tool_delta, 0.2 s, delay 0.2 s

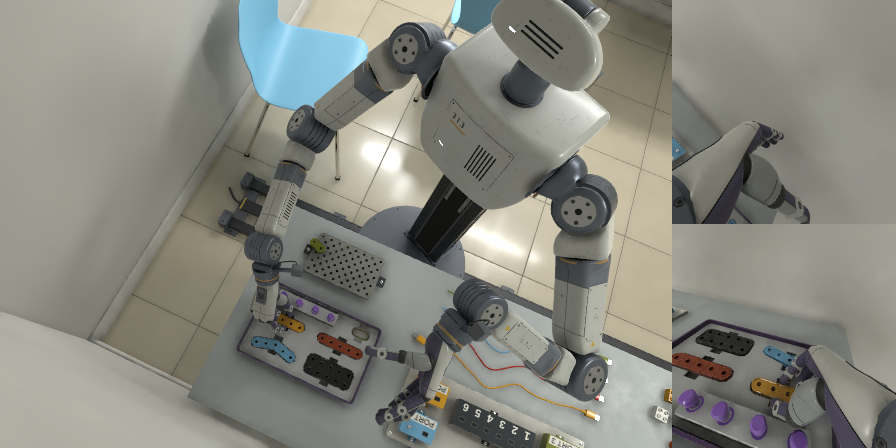R -42 1287 222, 45 87 -22, -43 0 -90, 14, tips 15 27 124, 15 67 125, 7 45 62, -10 42 56, -22 42 51. L 131 871 43, -97 19 -13, -19 -35 92, 96, tips 15 12 123, 21 -106 124, 4 -106 125, -13 -107 122, -28 -104 102. Base. Camera 1312, 6 93 36, 100 -7 0

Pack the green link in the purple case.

R501501497500500500501t500499500i500501500m500499505r500498502l500498502 L500500500 B500500500
